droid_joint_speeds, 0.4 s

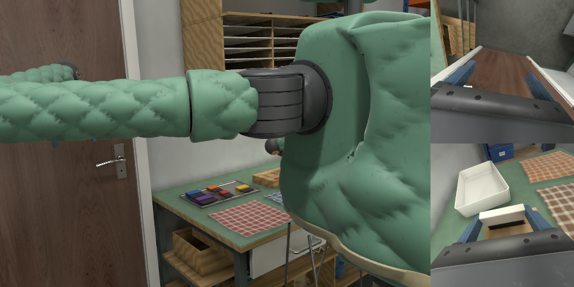R joints 82 53 -111 82 35 -101 -51, 825 -657 893, 1 -91 -42, -100 -2 1, 89. L joints 93 66 -84 102 93 -98 36, 755 466 1159, 0 0 -100, 0 100 0, 110. Torso joints 738. Base. Camera -430 707 1346, 82 -54 -19, -56 -83 -6

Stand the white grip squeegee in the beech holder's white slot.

[-0.02, -0.01, 0.00, -0.02, 0.00, 0.01, 0.01, 0.28, 0.00, 0.00, 0.00, 0.00, 0.00, 0.00, 0.00, 0.00, 0.000, 0.000, 0.000, 0.000]
